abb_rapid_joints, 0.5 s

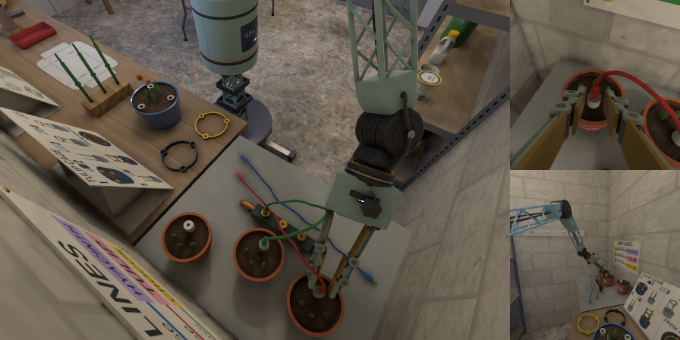R joints 32 63 78 -88 32 122, 871 -736 151, 16 -73 -67, -98 -21 0, 32. Torso joints 227. Camera 793 -880 734, -31 42 -86, 82 58 -1
MoveAbsJ [31.9,62.5,78.4,-87.9,32.2,122.2], vmax, fine, tool0;
g_MoveTo 32.4;
Set_torso [227.2];

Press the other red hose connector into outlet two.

MoveAbsJ [31.8,58.8,82.1,-78.1,30.0,108.5], vmax, fine, tool0;
